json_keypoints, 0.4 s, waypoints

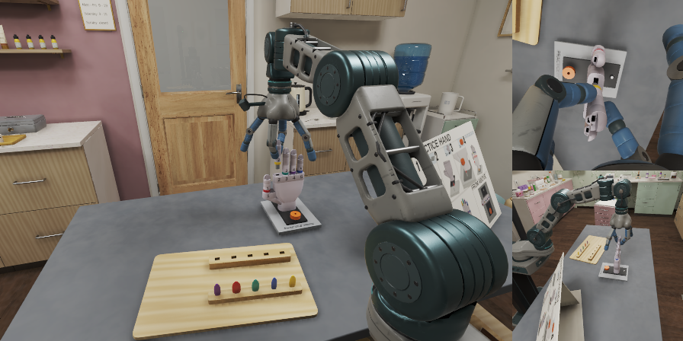R 691 53 1067, 0 1 -100, 81 -59 -1, 12, tips 0 -15 156, 98 0 156, 0 16 158, -98 0 156. Base. Camera 35 297 1322, 88 -25 -41, -27 -96 0
{"arm": {"points": [691.0, 51.8, 1187.0, 677.8, 62.3, 1067.1, 703.5, 43.5, 1066.9], "thumb": [0.0, -14.7, 156.3], "index": [97.5, 0.0, 155.6], "middle": [0.0, 16.1, 157.5], "ring": [-97.6, 0.0, 155.6]}, "base": [0.0, 0.0, 0.000]}

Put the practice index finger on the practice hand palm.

{"arm": {"points": [690.3, 52.7, 1177.5, 682.5, 59.2, 1057.5, 698.7, 47.3, 1057.5], "thumb": [0.0, -10.2, 154.3], "index": [97.9, 0.0, 155.8], "middle": [0.0, 4.6, 152.0], "ring": [-97.9, 0.0, 155.7]}}
